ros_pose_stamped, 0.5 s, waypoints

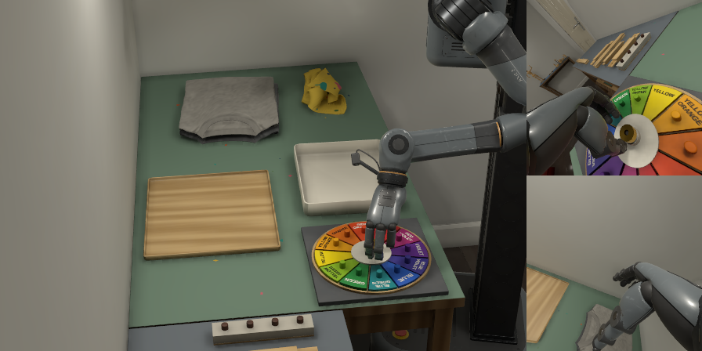R 587 91 488, 0 0 -100, 100 0 0, 96, tips 17 -13 122, 29 106 123, 6 107 125, -18 107 121. L 205 508 58, 0 0 -100, -10 -99 0, 39, tips 15 -15 124, 26 -72 124, 6 -71 125, -13 -40 67. Base. Camera 129 2055 1189, 17 -83 -52, -98 -18 -3
right_pose: {position: {x: 0.5874, y: 0.0910, z: 0.4881}, orientation: {x: -0.707, y: -0.707, z: 0.000, w: 0.000}}
right_gripper: {position: 0.0960}
right_thumb: {thumb_x: 0.0168, thumb_y: -0.0127, thumb_z: 0.1219}
right_index: {index_x: 0.0291, index_y: 0.1060, index_z: 0.1235}
right_middle: {middle_x: 0.0056, middle_y: 0.1070, middle_z: 0.1246}
right_ring: {ring_x: -0.0180, ring_y: 0.1068, ring_z: 0.1211}
left_pose: {position: {x: 0.2046, y: 0.5083, z: 0.0579}, orientation: {x: 0.999, y: -0.051, z: 0.001, w: 0.002}}
left_gripper: {position: 0.0394}
left_thumb: {thumb_x: 0.0148, thumb_y: -0.0153, thumb_z: 0.1240}
left_index: {index_x: 0.0258, index_y: -0.0716, index_z: 0.1245}
left_middle: {middle_x: 0.0056, middle_y: -0.0710, middle_z: 0.1246}
left_ring: {ring_x: -0.0131, ring_y: -0.0402, ring_z: 0.0666}
base: {forward: 0.0000, left: 0.0000, turn_left: 0.000}

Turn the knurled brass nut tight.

right_pose: {position: {x: 0.5879, y: 0.0905, z: 0.4880}, orientation: {x: -0.707, y: -0.707, z: 0.000, w: 0.000}}
left_pose: {position: {x: 0.2249, y: 0.5262, z: 0.0568}, orientation: {x: 0.999, y: -0.051, z: 0.001, w: 0.002}}
left_gripper: {position: 0.0292}
left_thumb: {thumb_x: 0.0172, thumb_y: -0.0259, thumb_z: 0.1231}
left_index: {index_x: 0.0262, index_y: -0.0716, index_z: 0.1244}
left_middle: {middle_x: 0.0056, middle_y: -0.0714, middle_z: 0.1247}
left_ring: {ring_x: -0.0133, ring_y: -0.0402, ring_z: 0.0663}
base: {forward: 0.0000, left: 0.0000, turn_left: 0.002}
